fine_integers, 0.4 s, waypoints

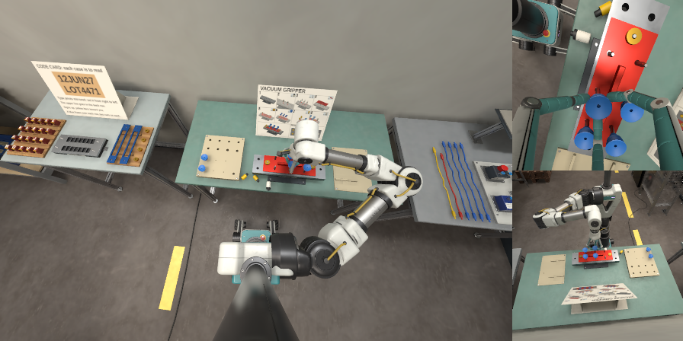R 436 -178 167, 3 -2 -100, 95 -30 3, 30, tips 0 -20 199, 19 11 199, -19 11 199. Base. Camera 102 -7 955, 36 1 -93, 1 -100 0
43603,-17772,16696,25046,18394,105,2960,0,-1956,19859,1934,1096,19917,-1868,1125,19927,0,0,0

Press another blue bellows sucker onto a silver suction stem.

43603,-17844,15159,24916,18271,146,1557,0,-934,19556,235,140,19334,-188,130,19330,0,26,4
